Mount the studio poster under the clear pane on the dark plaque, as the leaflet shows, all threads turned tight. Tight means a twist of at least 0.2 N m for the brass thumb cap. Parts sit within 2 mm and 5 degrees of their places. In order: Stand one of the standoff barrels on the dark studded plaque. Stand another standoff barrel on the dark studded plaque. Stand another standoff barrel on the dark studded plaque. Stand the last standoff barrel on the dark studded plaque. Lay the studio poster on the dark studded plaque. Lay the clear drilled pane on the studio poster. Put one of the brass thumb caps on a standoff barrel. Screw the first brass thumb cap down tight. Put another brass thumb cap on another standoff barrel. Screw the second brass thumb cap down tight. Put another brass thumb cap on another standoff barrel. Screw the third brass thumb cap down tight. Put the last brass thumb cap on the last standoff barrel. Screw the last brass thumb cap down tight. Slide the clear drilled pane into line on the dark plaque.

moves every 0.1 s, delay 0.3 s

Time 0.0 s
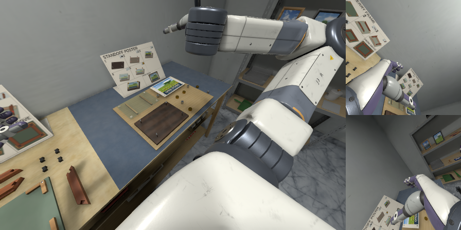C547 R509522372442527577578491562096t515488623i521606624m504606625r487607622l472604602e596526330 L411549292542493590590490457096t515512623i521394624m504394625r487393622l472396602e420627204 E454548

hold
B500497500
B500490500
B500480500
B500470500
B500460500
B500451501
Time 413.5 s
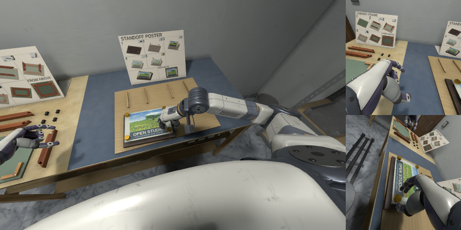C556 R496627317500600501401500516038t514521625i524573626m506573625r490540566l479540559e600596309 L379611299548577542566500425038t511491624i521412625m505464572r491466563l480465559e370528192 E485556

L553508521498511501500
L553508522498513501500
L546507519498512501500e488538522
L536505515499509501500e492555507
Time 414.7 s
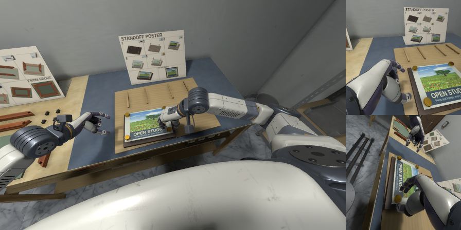C556 R496627317500600501401500516038t514521625i524573626m506573625r490540566l479540559e601596309 L428619316557580516533495406038t511491624i521412625m505464572r491466563l480465559e367582210 E485556

L528520510
L518515507500501500500
L509510503
L504505501
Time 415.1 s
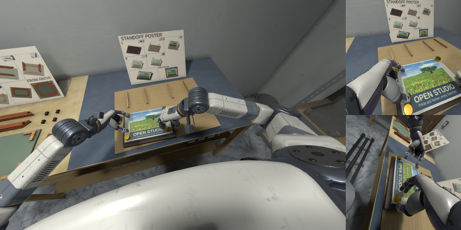C556 R496627317500600501401500516038t514521625i524573626m506573625r490540566l479540559e600596309 L445627322558581508523494403038t511491624i521412625m505464572r491466563l480465559e376603225 E485556

L501502500
hold
hold
hold
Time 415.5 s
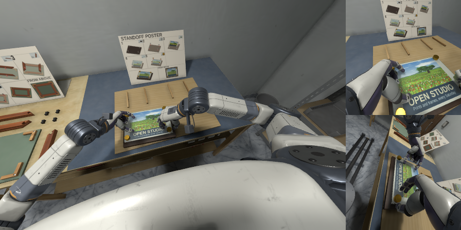C556 R496627317500600501401500516038t514521625i524573626m506573625r490540566l479540559e600596309 L449631324558581508522494403038t511491624i521412625m505464572r491466563l480465559e380608228 E485556

hold
L500501500
L500503500
L500504500
L500503500
L500503500
L500503500t504500500
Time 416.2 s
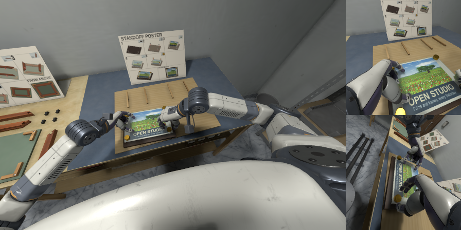C556 R496627317500600501401500516038t514521625i524573626m506573625r490540566l479540559e600596309 L449632324558581508523494403038t511491624i521412625m505464572r491466563l480465559e381608228 E485556

L500504500t509501500
L500504500t512501500
L501504500t505501500i499500501
L501505500t495499500i498499501
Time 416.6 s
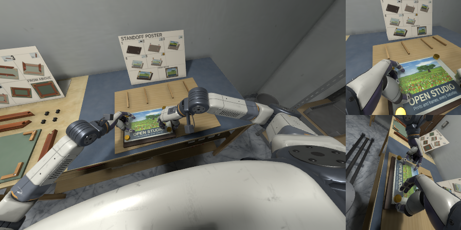C556 R496627317500600501401500516038t514521625i524573626m506573625r490540566l479540559e600596309 L449632324558581508522494403038t514491624i521412625m505464572r491466563l480465559e381608227 E485556

L501506500t490499500
L500500501499500500500t491499500i497498501
hold
L500501501t499500500i497498500
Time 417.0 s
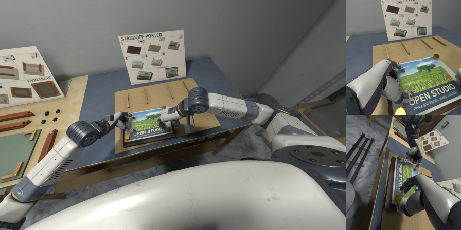C556 R496627317500600501401500516038t514521625i524573626m506573625r490540566l479540559e600596309 L449633324558581510523495403038t518491624i521412626m505464572r491466563l480465559e381608227 E485556

Lt505500500i499499498
Li501495498
Lt500499500i502494497
Lt496499500i503498498
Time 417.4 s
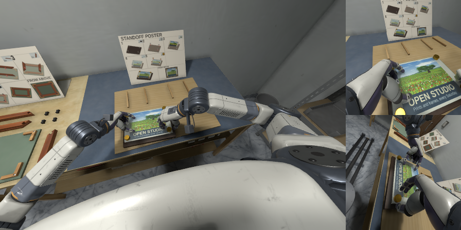C556 R496627317500600501401500516038t514521625i524573626m506573625r490540566l479540559e600596309 L449632324558581509523495403038t513491624i519412626m505464572r491466563l480465559e381608227 E485556

L500502500t495499500i503502499
L500502500t497500500i501505501
L499503500t499500500i499504502
L499504500t502501500i498502502
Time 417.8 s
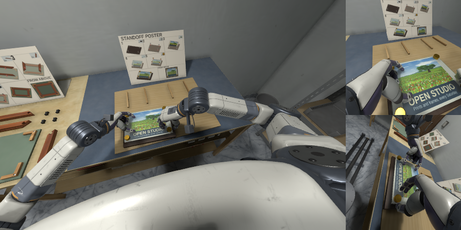C556 R496627317500600501401500516038t514521625i524573626m506573625r490540566l479540559e600596309 L449633324558581509523494403040t515491624i522408623m505464572r491466563l480465559e381608227 E485556

L500505500t505501500
Lt507501500i498500501
Lt502500500i496500501
Lt494499500i495500500
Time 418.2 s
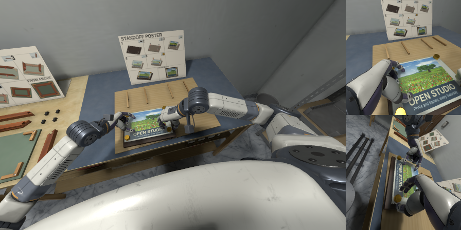C556 R496627317500600501401500516038t514521625i524573626m506573625r490540566l479540559e600596309 L449633324558581509523495403038t516491624i522412625m505464572r491466563l480465559e381608227 E485556

Lt491499500i495500500
Lt492499499i495499499
Lt496500500i496499499
Lt499500500i498499498
